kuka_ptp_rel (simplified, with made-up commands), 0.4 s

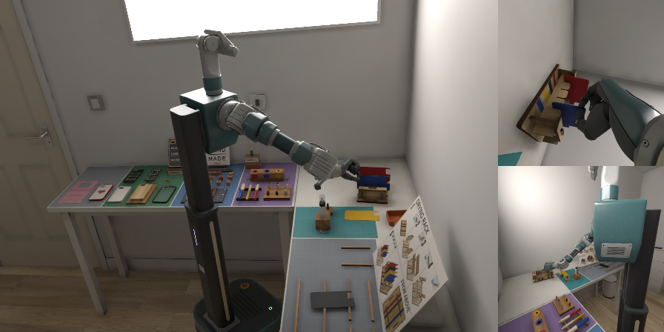R joints 40 61 -84 101 -36 -52 52, 564 -317 98, 61 -63 -48, 76 63 14, 0, tips 18 37 106, 20 50 108, 7 45 63, -10 43 56, -22 42 51. Torso joints 805. Base. Camera -796 -1478 1115, 49 74 -46, 80 -59 -11

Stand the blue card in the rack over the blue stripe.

PTP_REL {A1 -0.12, A2 -0.05, A3 -0.01, A4 0.32, A5 0.02, A6 -0.35, A7 -0.16}
SET_thumb({thumb_x 1.2, thumb_y 0.8, thumb_z -0.3})
SET_index({index_x -0.2, index_y 1.0, index_z 0.3})
